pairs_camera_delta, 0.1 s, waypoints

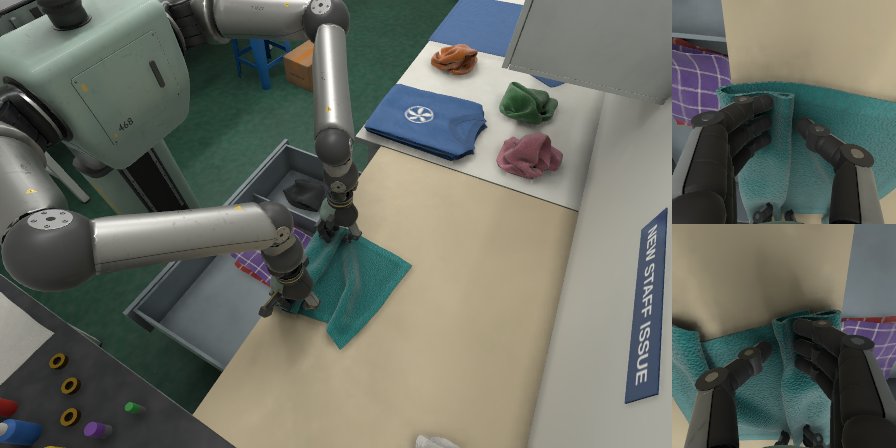R -88 180 846, 4 56 83, -87 -39 31, 22, tips 0 -22 144, 23 18 146, 0 18 146, -23 18 146. L 8 31 950, -1 58 81, 87 40 -28, 24, tips 0 22 144, 23 -20 145, 0 -20 146, -23 -20 146. Base. Camera 1592, -4 -59 -81

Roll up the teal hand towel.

R: position x=-1 y=+1 z=+2 rotation rx=+0.3 ry=-0.4 rz=+0.2 grip=+1 thumb thumb_x=+0 thumb_y=+1 thumb_z=+0 index index_x=+0 index_y=+1 index_z=+1 middle middle_x=+0 middle_y=+0 middle_z=+1 ring ring_x=+0 ring_y=+1 ring_z=+1 | L: position x=+0 y=+1 z=+2 rotation rx=+0.1 ry=-0.2 rz=+0.1 grip=+3 thumb thumb_x=+0 thumb_y=+1 thumb_z=+0 index index_x=+0 index_y=-2 index_z=+1 middle middle_x=+0 middle_y=-2 middle_z=+0 ring ring_x=+0 ring_y=-1 ring_z=+0 | base forward=-1 left=+0 turn_left=+0.0
